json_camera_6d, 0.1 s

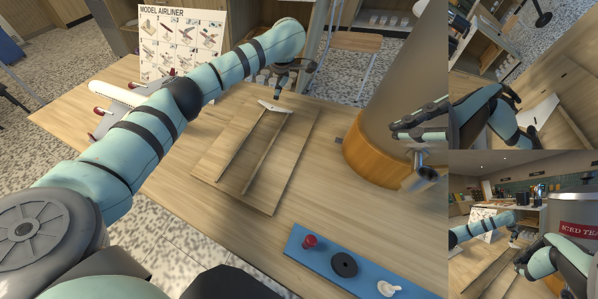R 221 -26 236, -62 24 75, 36 -76 54, 0, tips 11 34 103, 18 40 105, 3 41 105. L 175 -172 624, -9 79 61, -34 55 -76, 32, tips 13 -9 91, 13 -70 92, 5 -37 62. Base. Head 32 42. Camera 471, -11 -61 -79
{"right": {"position": [0.221, -0.026, 0.236], "rotation": [-0.702, -0.601, -0.381, 0.357, -0.761, 0.542], "gripper": 0.000, "thumb": [0.011, 0.034, 0.103], "index": [0.018, 0.040, 0.105], "middle": [0.003, 0.041, 0.105]}, "left": {"position": [0.175, -0.172, 0.624], "rotation": [0.937, 0.273, -0.218, -0.339, 0.553, -0.761], "gripper": 0.032, "thumb": [0.013, -0.009, 0.091], "index": [0.013, -0.070, 0.092], "middle": [0.005, -0.037, 0.062]}, "base": [0.000, 0.000, 0.000], "head": [0.558, 0.733]}

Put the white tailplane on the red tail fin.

{"right": {"position": [0.221, -0.025, 0.236], "rotation": [-0.704, -0.601, -0.379, 0.357, -0.760, 0.542], "gripper": 0.000, "thumb": [0.011, 0.036, 0.102], "index": [0.019, 0.041, 0.105], "middle": [0.004, 0.040, 0.104]}, "left": {"position": [0.175, -0.158, 0.639], "rotation": [0.937, 0.265, -0.229, -0.342, 0.555, -0.758], "gripper": 0.032, "thumb": [0.013, -0.009, 0.091], "index": [0.013, -0.070, 0.092], "middle": [0.005, -0.037, 0.062]}, "base": [0.000, 0.000, 0.000], "head": [0.556, 0.733]}
